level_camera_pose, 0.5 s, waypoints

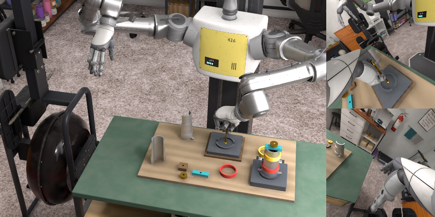R -226 908 1575, 0 100 0, -40 0 -92, 104, tips 9 -10 133, 25 112 135, 7 113 135, -11 113 131. L 221 1072 1375, 4 98 19, 83 7 -55, 0, tips 17 -43 134, 17 -60 135, 7 -49 68, -11 -47 60. Base. Camera 2029, -1 58 82, 100 1 0
R443727644500600500460500408104t500500500i500500500m500500500r500500500 L555768594504598519583507445000t500500500i500500500m500500500r500500500 B500500500

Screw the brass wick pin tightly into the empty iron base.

L555768595520598504484507401000t499487495i502513495
